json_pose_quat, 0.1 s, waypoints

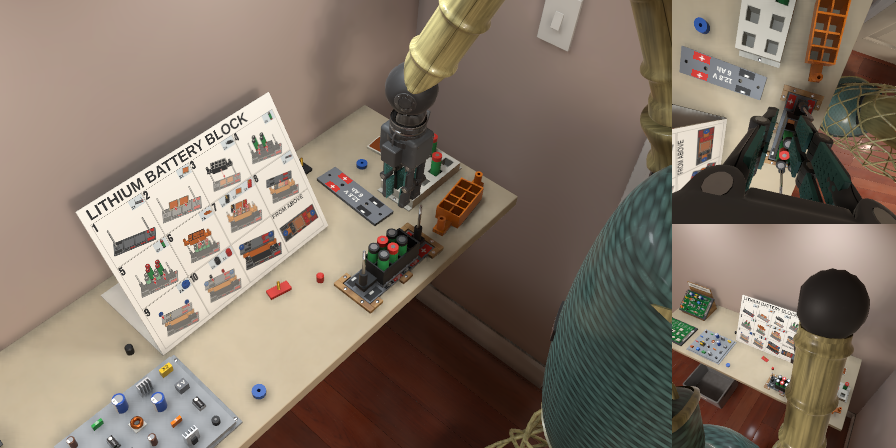R 531 -229 1000, 0 1 -100, -94 33 0, 26. Camera 238 683 1964, 28 -60 -75, -91 -42 0
{"arm": {"position": [0.531, -0.229, 1.000], "rotation": [0.003, -0.577, 0.817, 0.002], "gripper": 0.026}}

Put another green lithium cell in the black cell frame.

{"arm": {"position": [0.528, -0.260, 0.994], "rotation": [-0.001, -0.579, 0.815, -0.001]}}
